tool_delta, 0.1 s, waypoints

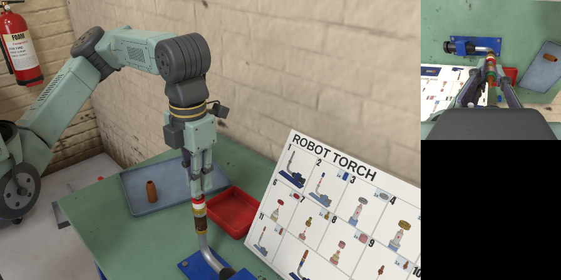R -55 424 558, 0 100 0, -65 0 76, 17. Base. Camera 673, -3 51 86, 100 7 0

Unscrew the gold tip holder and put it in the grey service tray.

R480543491500500533493 B500500500
